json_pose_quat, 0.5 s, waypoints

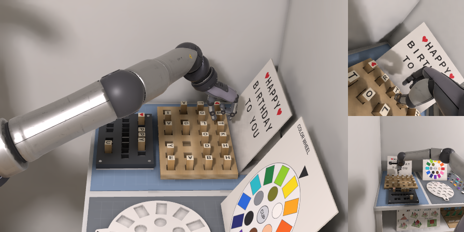R 669 -192 69, 0 0 -100, 80 -60 0, 14, tips 12 20 105, 12 58 106, 5 36 62, -8 34 55. Base. Camera -194 -986 927, 53 60 -60, 77 -64 4
{"arm": {"position": [0.669, -0.192, 0.069], "rotation": [0.002, 0.895, 0.446, 0.000], "gripper": 0.014, "thumb": [0.012, 0.020, 0.105], "index": [0.012, 0.058, 0.106], "middle": [0.005, 0.036, 0.062], "ring": [-0.008, 0.034, 0.055]}, "base": [0.000, 0.000, 0.000]}

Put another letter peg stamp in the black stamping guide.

{"arm": {"position": [0.669, -0.192, 0.052], "rotation": [0.003, 0.895, 0.446, 0.001]}, "base": [0.000, 0.000, 0.001]}
